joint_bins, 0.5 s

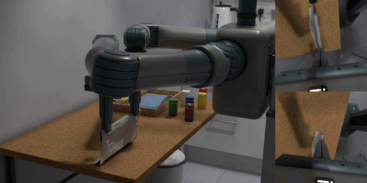R joints 91 -10 -83 105 92 -96 26, 377 183 885, 0 0 -100, -100 1 0, 2. L joints 112 77 -106 140 98 -90 -29, 380 371 883, 0 0 -100, -100 1 0, 2. Torso joints 583. Base. Camera -316 1546 1365, 43 -86 -26, -89 -45 1

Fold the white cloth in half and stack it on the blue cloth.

134 143 138 137 136 122 123 0 139 106 131 123 142 129 144 7 128 128 128 128
